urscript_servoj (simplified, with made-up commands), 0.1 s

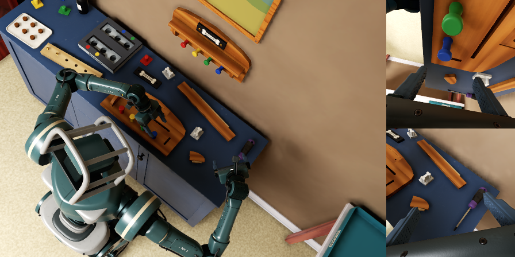R joints 17 61 13 117 -95 82 -32, 462 -338 214, 61 44 -66, 74 -61 28, 110. L joints 67 34 -68 110 -94 70 162, 420 -3 103, 2 -59 -81, 100 4 0, 80. Torso joints 330. Base. Camera -149 -333 1671, 39 12 -91, 61 -78 16
right: servoj([0.3038, 1.0667, 0.2303, 2.0444, -1.6578, 1.4262, -0.5542])
right: rq_move(0)
left: servoj([1.1731, 0.5962, -1.1784, 1.9192, -1.6361, 1.2219, 2.8236])
left: rq_move(70)
set_torso([0.330])
set_base([0.000, 0.000, 0.0000])

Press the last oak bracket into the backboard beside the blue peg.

right: servoj([0.3514, 1.1133, 0.0761, 2.0748, -1.7291, 1.3152, -0.4372])
